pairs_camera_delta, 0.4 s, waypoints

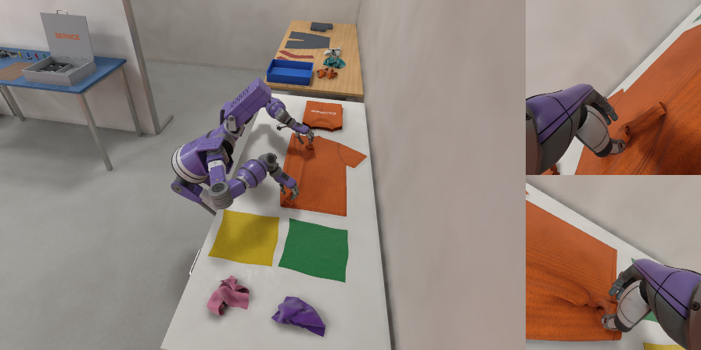R 132 94 1563, 6 76 64, 91 22 -35, 35, tips 15 22 124, 21 72 125, 4 72 125, -13 72 122. L 267 -202 1898, 37 75 55, -82 -1 57, 35, tips 15 -22 124, 21 -72 125, 4 -72 125, -12 -72 122. Base. Camera 1956, 2 -75 -66

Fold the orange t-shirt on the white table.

R: position x=-1 y=+20 z=+20 rotation rx=+0.0 ry=-1.2 rz=-1.0 grip=+1 thumb thumb_x=+0 thumb_y=+0 thumb_z=+0 index index_x=+0 index_y=+0 index_z=+0 middle middle_x=+0 middle_y=+1 middle_z=+0 ring ring_x=+0 ring_y=+0 ring_z=+0 | L: position x=+1 y=+23 z=+17 rotation rx=-0.5 ry=+0.3 rz=-1.8 grip=-1 thumb thumb_x=+0 thumb_y=+0 thumb_z=+0 index index_x=+0 index_y=+0 index_z=+0 middle middle_x=+0 middle_y=+0 middle_z=+0 | base forward=+0 left=+0 turn_left=+0.0
